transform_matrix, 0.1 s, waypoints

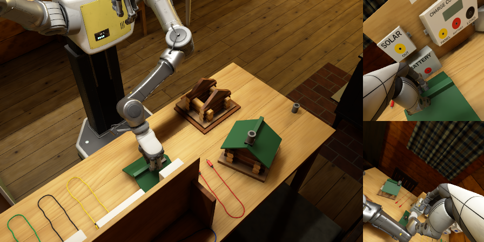R 467 -120 582, 1 0 -100, 100 1 1, 27, tips 15 29 134, 25 72 135, 7 72 135, -11 44 71. L 673 -222 89, 0 0 -100, -100 -1 0, 10, tips 16 -37 134, 28 -63 135, 7 -64 135, -11 -44 65. Base. Camera 1281 -606 1194, -48 42 -77, 66 75 0
right matrix: -0.010 1.000 0.006 0.467 1.000 0.010 -0.004 -0.120 -0.004 0.006 -1.000 0.582; gripper: 0.027; thumb: 0.015 0.029 0.134; index: 0.025 0.072 0.135; middle: 0.007 0.072 0.135; ring: -0.011 0.044 0.071
left matrix: 0.013 -1.000 0.005 0.673 -1.000 -0.013 -0.001 -0.222 0.001 -0.005 -1.000 0.089; gripper: 0.010; thumb: 0.016 -0.037 0.134; index: 0.028 -0.063 0.135; middle: 0.007 -0.064 0.135; ring: -0.011 -0.044 0.065
base: 0.000 0.000 0.000

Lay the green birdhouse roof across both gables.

right index: 0.025 0.073 0.135; ring: -0.011 0.044 0.070
left matrix: 0.003 -1.000 -0.001 0.673 -1.000 -0.003 0.007 -0.222 -0.007 0.001 -1.000 0.112; gripper: 0.000; thumb: 0.020 -0.072 0.117; index: 0.023 -0.045 0.128; middle: 0.006 -0.048 0.127; ring: -0.011 -0.045 0.061
